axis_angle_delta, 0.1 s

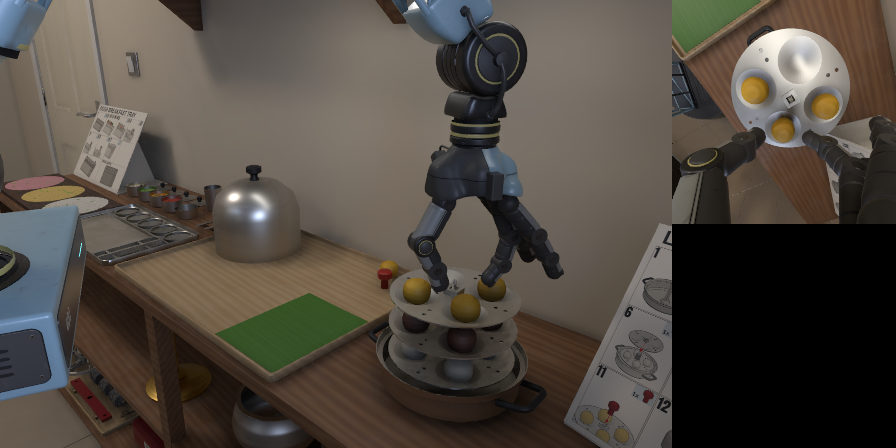R 656 -59 1025, 0 -1 -100, 99 -15 0, 49, tips 0 -37 176, 30 113 166, 0 35 179, -30 114 165. Camera 260 -597 1328, 34 88 -34, 93 -37 -1

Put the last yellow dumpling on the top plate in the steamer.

position: 0.6 2.9 1.5; rotation: -0.12 0.02 0.99 9.0; gripper: 5.4; thumb: 0.0 -0.3 0.0; index: 0.0 1.0 -0.8; middle: 0.0 0.3 0.0; ring: 0.0 0.9 -0.7
